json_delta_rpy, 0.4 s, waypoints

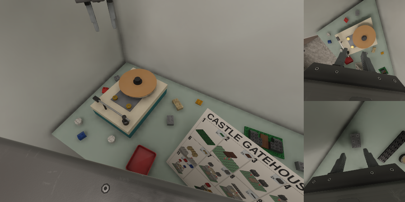R 429 -637 61, 10 -15 -98, -82 -57 0, 54. L 520 260 404, 0 0 -100, 52 -85 0, 42. Base. Camera 120 16 627, 56 13 -82, 23 -97 0

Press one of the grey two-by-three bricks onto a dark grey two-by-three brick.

{"right": {"position": {"x": 9.7, "y": -32.7, "z": -14.0}, "rotation": {"roll": -1.3, "pitch": -0.9, "yaw": -5.2}}, "left": {"position": {"x": -0.8, "y": 0.7, "z": -0.8}, "rotation": {"roll": 0.1, "pitch": 0.0, "yaw": -0.6}}}
